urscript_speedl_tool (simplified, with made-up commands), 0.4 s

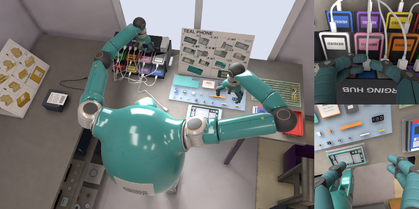R 270 1154 641, 0 100 -1, 92 0 -39, 85, tips 0 -51 146, 12 50 147, -12 50 147. L -184 1204 1035, 2 100 3, -97 1 26, 7, tips 0 14 130, 12 -7 132, -12 -12 131. Base. Camera 1348, -8 88 47, 100 9 0

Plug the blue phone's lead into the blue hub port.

right: speedl(in_tool([0.000, 0.000, 0.000, 0.00, 0.00, 0.00]), a=5)
right: rq_move(85)
right: set_thumb([0.000, 0.000, 0.000])
right: set_index([0.000, 0.000, 0.000])
right: set_middle([0.000, 0.000, 0.000])
left: speedl(in_tool([0.023, -0.003, -0.023, 0.00, 0.00, 0.00]), a=5)
left: rq_move(214)
left: set_thumb([0.000, 0.052, 0.022])
left: set_index([0.000, -0.060, 0.018])
left: set_middle([0.000, -0.045, 0.015])
set_base([0.002, 0.000, -0.002])
